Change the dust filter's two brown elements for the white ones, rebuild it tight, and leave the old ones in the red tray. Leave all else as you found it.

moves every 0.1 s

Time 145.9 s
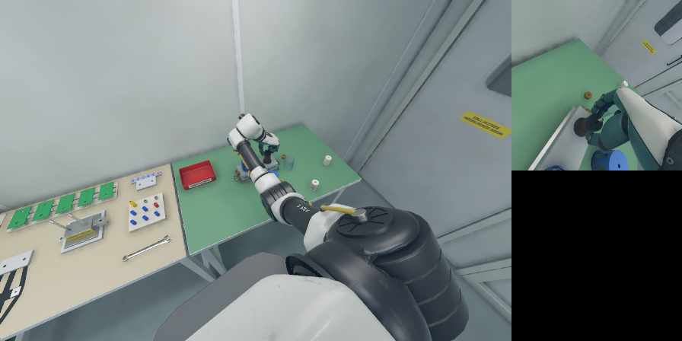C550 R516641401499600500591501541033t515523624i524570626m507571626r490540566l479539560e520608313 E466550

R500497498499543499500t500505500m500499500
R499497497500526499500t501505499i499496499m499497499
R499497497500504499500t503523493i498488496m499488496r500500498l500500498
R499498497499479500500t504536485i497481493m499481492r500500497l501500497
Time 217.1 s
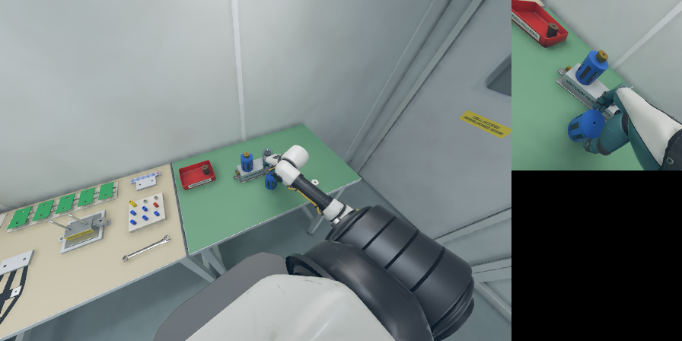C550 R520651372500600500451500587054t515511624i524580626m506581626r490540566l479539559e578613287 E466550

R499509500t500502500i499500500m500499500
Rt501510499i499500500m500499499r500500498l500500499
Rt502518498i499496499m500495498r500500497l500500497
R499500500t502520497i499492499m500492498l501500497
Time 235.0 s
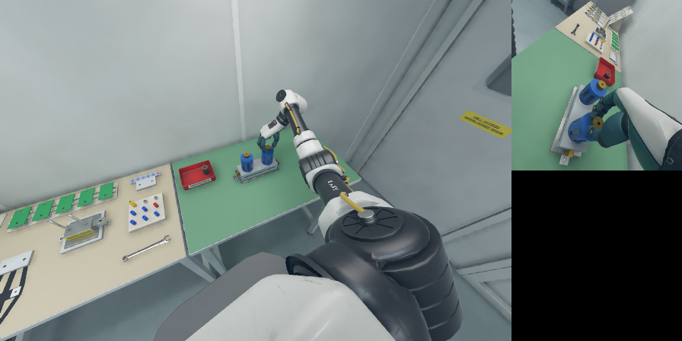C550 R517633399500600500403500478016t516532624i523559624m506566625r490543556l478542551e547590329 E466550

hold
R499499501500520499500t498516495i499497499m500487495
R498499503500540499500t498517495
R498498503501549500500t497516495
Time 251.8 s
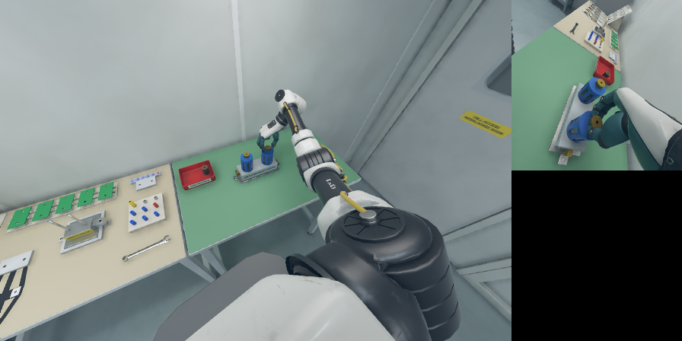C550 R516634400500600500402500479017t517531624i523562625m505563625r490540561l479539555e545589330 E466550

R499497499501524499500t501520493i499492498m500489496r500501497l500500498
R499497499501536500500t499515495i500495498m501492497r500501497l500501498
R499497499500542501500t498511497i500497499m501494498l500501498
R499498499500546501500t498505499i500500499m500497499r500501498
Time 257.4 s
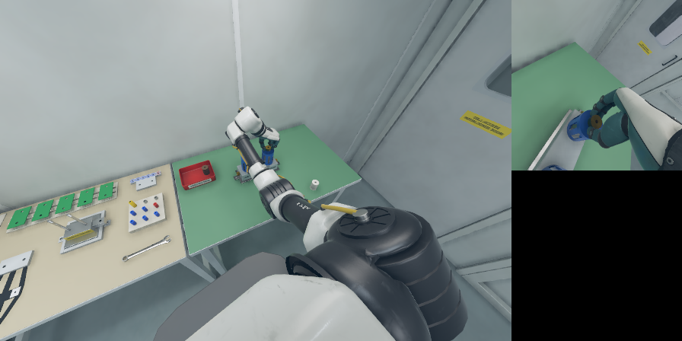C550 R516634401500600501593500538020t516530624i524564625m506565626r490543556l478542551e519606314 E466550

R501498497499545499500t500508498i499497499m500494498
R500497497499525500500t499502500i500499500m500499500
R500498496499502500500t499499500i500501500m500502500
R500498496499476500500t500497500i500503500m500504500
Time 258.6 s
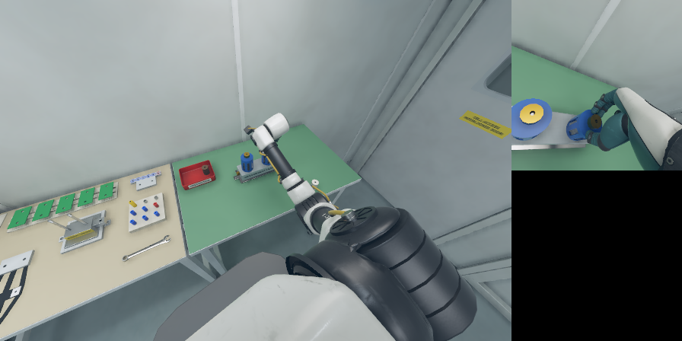C550 R516634400501600500487500599032t515523625i524571626m506570625r490541565l478539559e546614307 E466550

R499498498500444501500
R500498498500446501500
R500498499499449501500
R500497500499451501500
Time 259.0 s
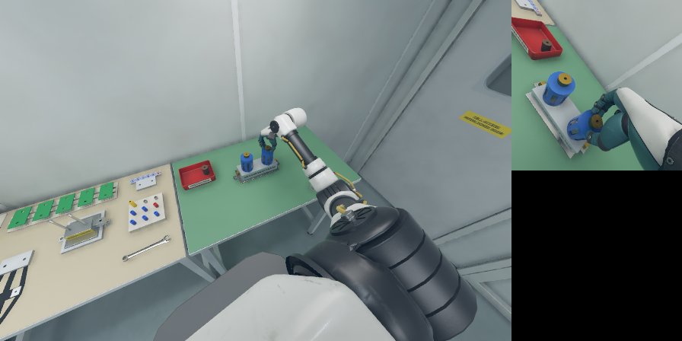C550 R516634400502600500422501562032t515523625i524570626m506570625r490541566l478539559e561605313 E466550

R500497500499451501500
R500497499499452501500t500505500i500494500m500495500
R500497499499454501500
R499498499500458501500t500505500i500494500m500495500
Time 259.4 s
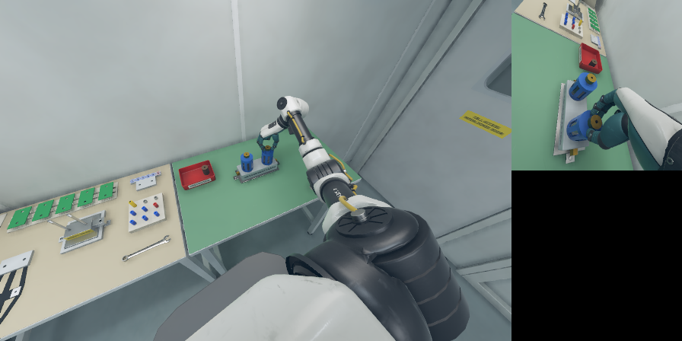C550 R516634400501600500400501500024t515527625i524565626m506566625r490541566l478539559e553595324 E466550

R499497498500468501500t500501500i500499500m500499500
R499497497500483500500t501513496i499493498m500494498r500500499l500500499
R500497498500495500500t502530488i498486494m499487494r500500497l501500497
Rt504541480i497480492m499482491
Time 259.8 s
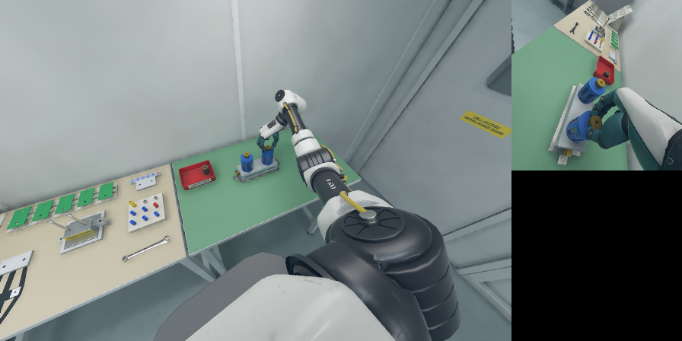C550 R516634400500600500402500478018t517530624i523562625m506564624r490541564l479539558e545589330 E466550

Rt503537482i497482493r500500497l501501497
R499497498501503499500t503537483i497481493m499482492r500500497l501500498
R499497499501516499500t502534484i498482493m499483492l500500498
R499497499500531500500t502531487i498484495m499485494r500500497l500500498
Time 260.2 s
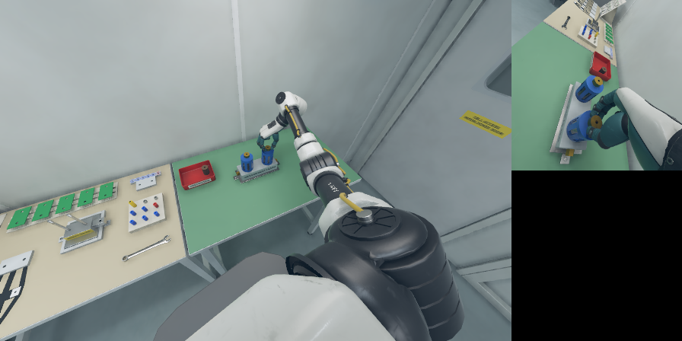C550 R516634400501600500400501493017t517530624i524561625m506563624r490541561l479539555e548591328 E466550

R499497499500539501500t501525490i498488496m500489495l500500498
R499497498501543500500t500520493i498491497m500491497r500501497l500501498
R499498498501547500500t499514496i499494498m500494498l500501498
R499498498501549500500t499510497i499495498m500495498r500501498
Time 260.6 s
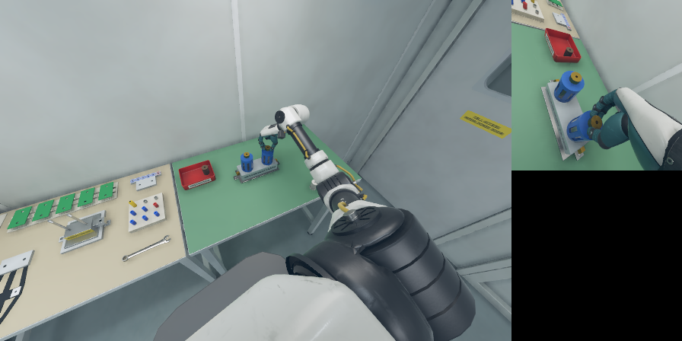C550 R516634400500600500416500554019t515530624i524562625m507565625r490541558l479540552e561601317 E466550

R499498499500550500500t501508498i499496499m499496498r499501498l500501499
R499498499500551500500t502510498m499494498l500501499
R500498499500554500500t503516496i499493498m499491497r499501499
R500498499500556500500t503523492i498489496m500487495
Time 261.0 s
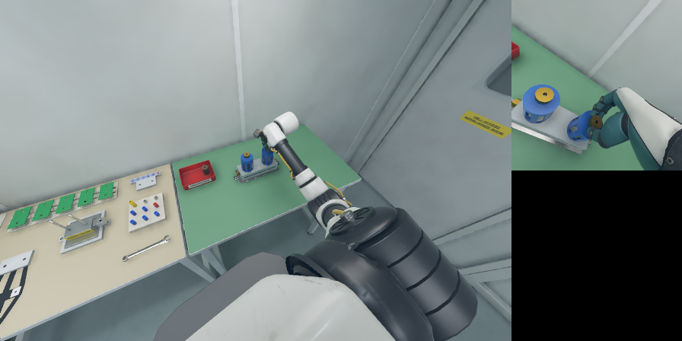C550 R516634400499600500475500597019t515530624i524563625m506565625r490542556l478542551e555611308 E466550

R500498499500557499500t503521492
R500498499500557499500t502520493i498488496
R500498498500557499500t502519494
R501498498500557499500i498489497
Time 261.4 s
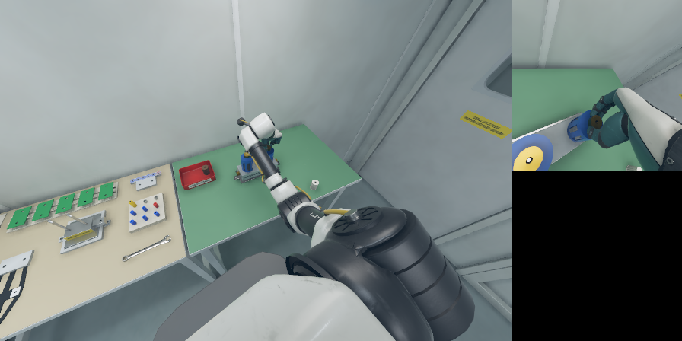C550 R516634401499600501554500584018t516530624i524562625m507565625r490542556l478542551e533614307 E466550

R501498498499558499500
R500498497499555499500t502518494i498490497m499489496
R500498497499553499500t501516495i499492497m499491497
R500498496499546499500t501511497i499494498m499494498
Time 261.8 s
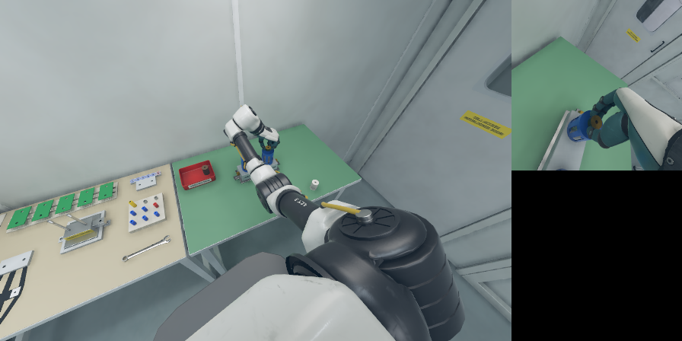C550 R516634401500600501597500522018t516530624i524562625m507565625r490542556l478542551e516603317 E466550

R500498496499527500500t500503499i500498499m500498499
R500498496499504500500t500499500i500501500m501501500
R500498496499479500500t500497500i499503500m501503500
R499498496499460500500t500495500i499506500m500505500
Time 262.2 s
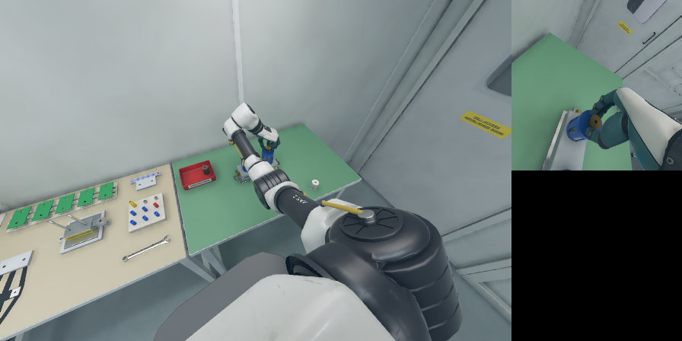C550 R516634400500600501596500527024t517527624i524566626m507567625r490542556l478542551e514600318 E466550

R500499497499450500500t499494500i499507500m499506500r500498503l501498503
R500499498499445500500t499496500i500506500m499503500r500498506l501498505
R500499499500443500500t499499500i500502500m499500500r500498505l500499504
R500499498500443500500i500499500m500499500l500500502
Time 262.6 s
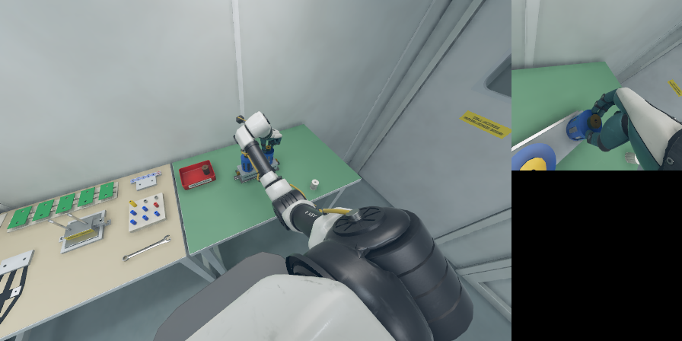C550 R516634401500600500549500587034t516523624i523572626m506571625r490540562l478540555e529613309 E466550

R500498498500443500500r500500502l500500502
R499498498500442500500
R499498498500443501500r500500502
R500498498499444501500r500500502l500500502
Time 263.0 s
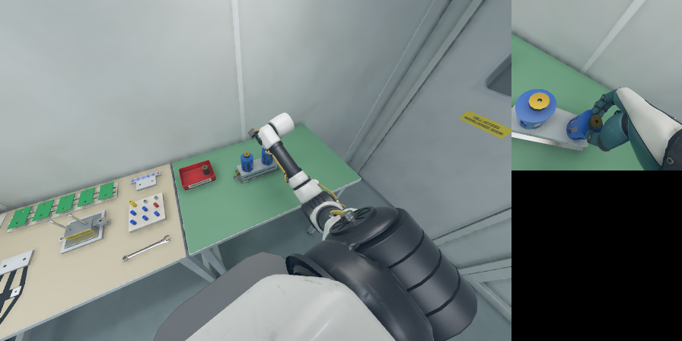C550 R516634400501600500469500595032t515523624i523570626m506571625r490540564l478540557e551613307 E466550

R500498498499446501500r500500502
R500498499499448501500r500500502
R500498500499450502500l501500501
R500497500499451501500
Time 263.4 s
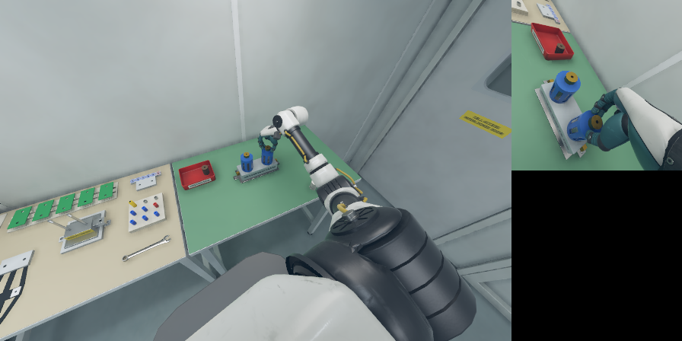C550 R516634400501600500413501549032t515523624i523570626m506571625r490540566l478539559e561603315 E466550

R500497500499452501500t500505500i501494500m500495500
R500498499499455501500
R500498499500458501500i500494500m500495500
R499497498500467501500t500504500m500496500
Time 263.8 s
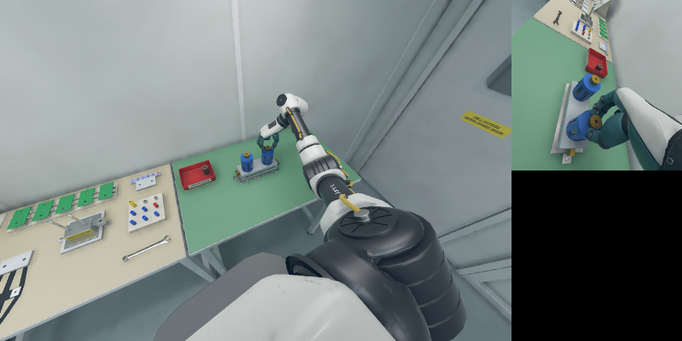C550 R516634400500600500401500489023t516527624i524564626m506566626r490540566l479539559e550593326 E466550

R499497497500483500500t501516495i498491497m500492497r500500499l500500499
R500497498500503499500t503535485i497483493m499484492r500500497l500500497
R500498498500523499500t504542479i497480491m499482490
R500497498501536500500t503536483i498483493m499484492r500500497
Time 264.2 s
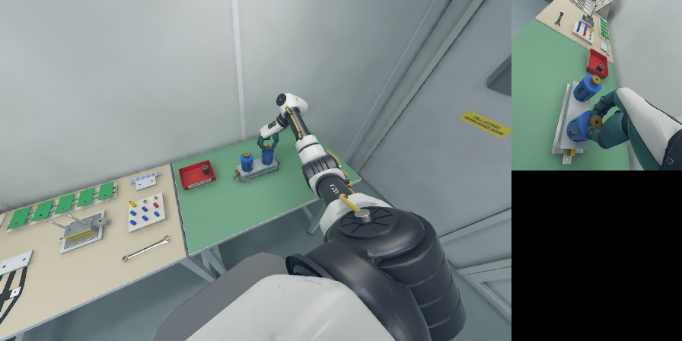C550 R516635400501600500400501501017t516530624i523562625m506563624r490540563l479540557e550593327 E466550

R500497498501543500500t502534485i498484494m499485493r500500497l501501498
R499497498500546501500t502530487i498485495m499486494l501501498
R499497499500549501500t502524491i498489496m499489495r500500497l501501498
R499497499501550500500t502519493i499491497m500491496r500501497l500500498
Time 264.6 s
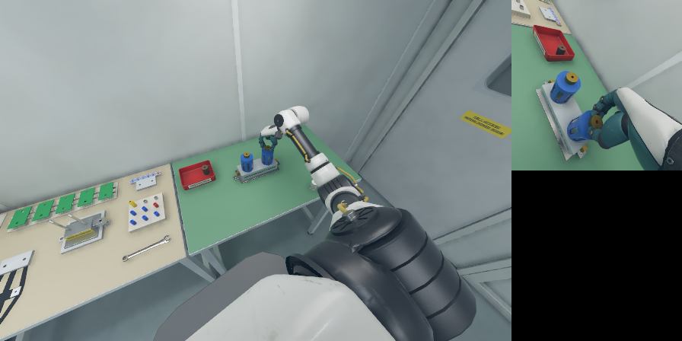C550 R516634400500600499422500563018t515531624i523562625m506565625r490540560l479541554e562602315 E466550

R499497499501550500500t502514495i499493498m500493497l500500498
R499497499501552500500t502512496i499494498r500501497l500500498
R499497499500556500500l500501498
R499497499500557499500t502519494i498490497m499489496r500501498
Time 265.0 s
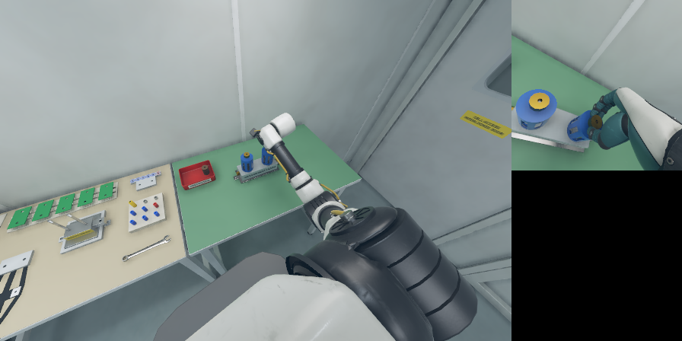C550 R516634400499600500487500599019t515530623i524563625m506565625r490541557l478541552e552612307 E466550

R500497499500557499500t503523492i498488496m499487495r500501499
R500497498500557499500t503527490i498486495m499485494r500502499
R501497498499557499500
R501497498499558499500t503527490i498484495m500484494
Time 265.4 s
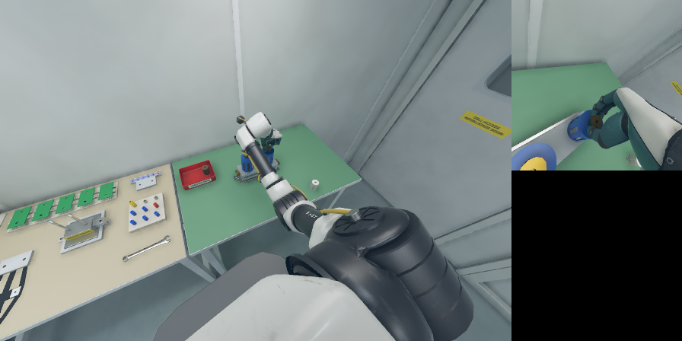C550 R516634401499600500563500577018t516531624i524563625m506565625r490543556l478541551e530613308 E466550

R501498498499557499500t502526490i498485495m500485494
R500497497499554499500t502524491i498487495m500486494
R500497497499551499500t501519494i498490497m499490496
R500497497500536499500t500509498i499496499m500495499
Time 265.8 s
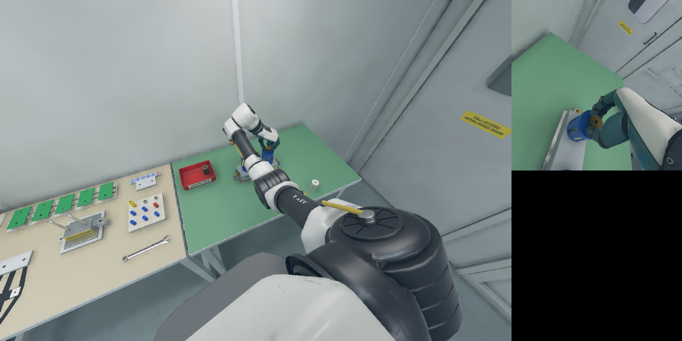C550 R516634401500600501599500514018t516530624i524562625m506564625r490543556l478541551e514600318 E466550

R500497496500514500500t500499500i500501500m500501500
R499498496499488500500t500498500i500502500m500502500
R499498496499466500500t500496500i500504500m500504500
R499498497499453500500t499494500i499507500m500506500r500499502l500499502
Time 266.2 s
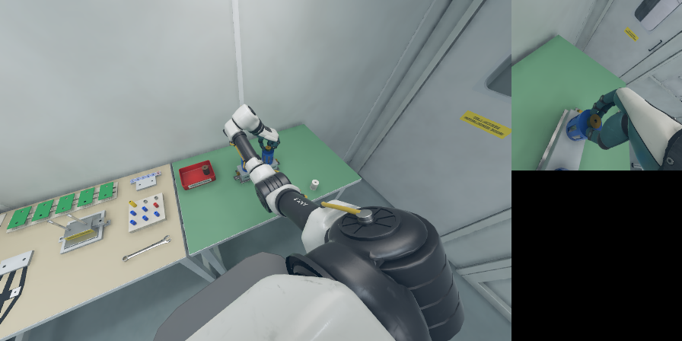C550 R516634400500600500593500537026t516527624i525567626m506568626r490543556l478541551e516602317 E466550

R500499498500446500500i499506500r500498506l500499503
R500499499500442500500t499498500i499504499m500501499r500499505l501497504
R500499499500441500500i500501500r500499503l501499505
R500498499500441500500i500499500m500499500r500500502
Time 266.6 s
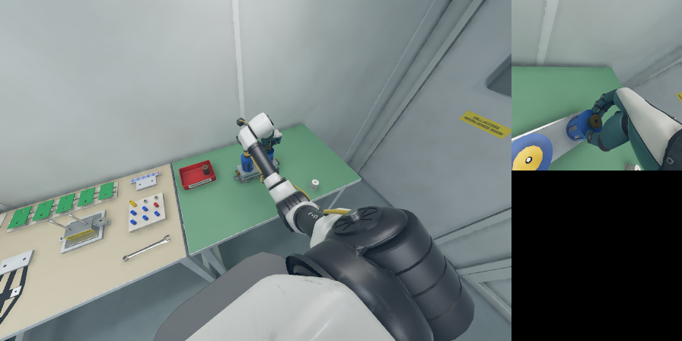C550 R516634401501600500536500593033t515523624i524572625m507571625r490541561l479539556e532614308 E466550

R500498498500441501500r500500502l500500503
R500498498500440501500r500500502
R500498498500442501500r500500502l500500502
R499498498500444501500r500500502
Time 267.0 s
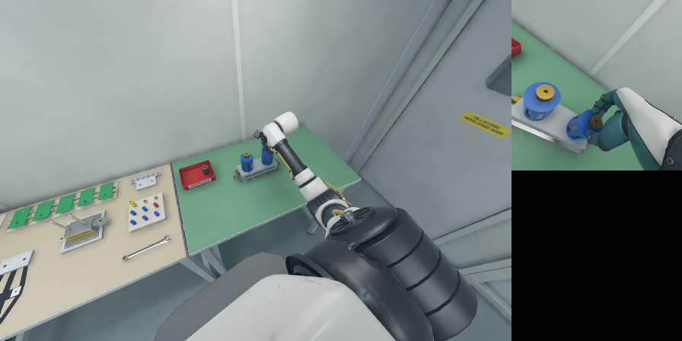C550 R516634400502600500454500589032t515523624i524571625m507570625r490541564l479539559e555611308 E466550

R499498498499447501500
R500497499499450501500r500499501
R500497500499451501500r500499501
R500497500499451501500
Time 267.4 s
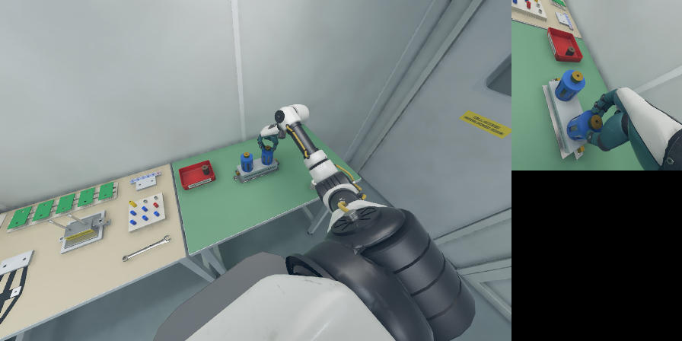C550 R516634400502600500407501536032t515523624i524570625m507570625r490540566l479539560e560601317 E466550

R500497499499454501500t500505500i500495500m500495500
R500498499500461501500
R500498499500465501500i500495500m500494500
R499497498500468500500t500504500i500495500m500495500
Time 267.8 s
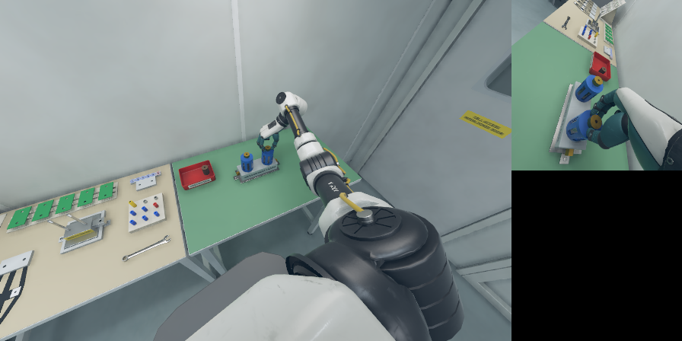C550 R516635401500600500402500481023t516527624i524565626m507565626r490540566l479539560e548591328 E466550

R499496497500477500500t501512497i499494499m499494498l500500499
Rt503532487i498485494m499486493r500500498l500500497
Rt505547474i497478490m499479488r500500497l501500497
hold
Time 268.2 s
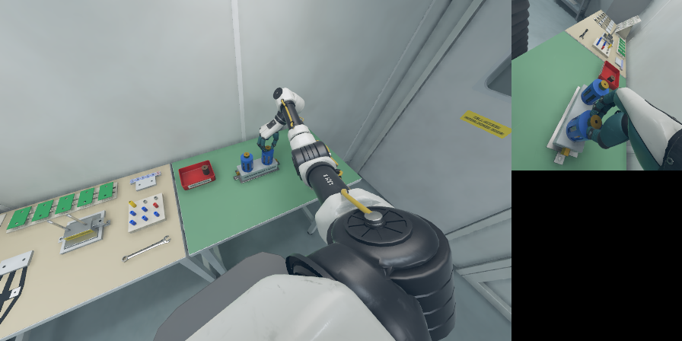C550 R516635400500600500406500467017t517530624i525562624m508564625r490540563l479539557e541585332 E466550

Rt504546475i496478491m498478489r500500497l501501498
R499497498500502499500t504543477i495480492r500500497l501500498
R499497498500508499500t504539480i496483493m495479490l500500498
R499497498501516500500t504533485i498487495m494483492r500500497l500500498
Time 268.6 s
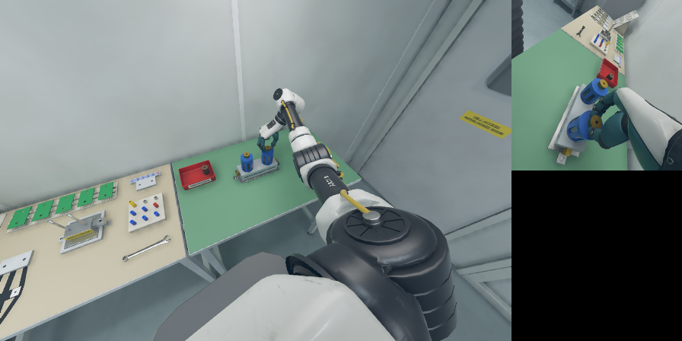C550 R516634400501600500403501474017t514530624i524561625m508564625r491540561l479540555e542586332 E466550

R499497499501526500500t505527490i498490497m496486494l500500498
R499497499501533500500t505522493i498493498m499488496r500501497l500501498
R499497499500537501500t504519494i498493498m500490496l500501498
R499497499500537501500t502515496i499495498m499491497
